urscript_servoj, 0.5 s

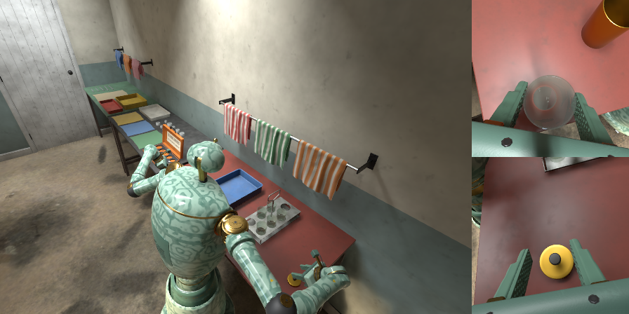R joints 101 108 -104 105 -78 97 -132, 304 -439 89, 0 71 -71, 100 0 0, 50. L joints 142 145 -100 107 131 -122 -16, 195 596 76, 44 -21 -87, -43 -90 1, 58. Torso joints 241. Base. Camera -307 -724 1084, 53 64 -55, 78 -63 2
servoj([1.7599, 1.8785, -1.8193, 1.8367, -1.3554, 1.6946, -2.2952]) # right
rq_move(139) # right
servoj([2.4762, 2.5336, -1.7381, 1.8719, 2.2921, -2.1367, -0.2814]) # left
rq_move(120) # left
set_torso([0.241])
set_base([0.000, 0.000, 0.0000])

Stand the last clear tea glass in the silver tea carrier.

servoj([2.4549, 2.5193, -1.7246, 1.8786, 2.3090, -2.1297, -0.2673]) # left
rq_move(130) # left
set_base([0.000, 0.000, 0.0001])
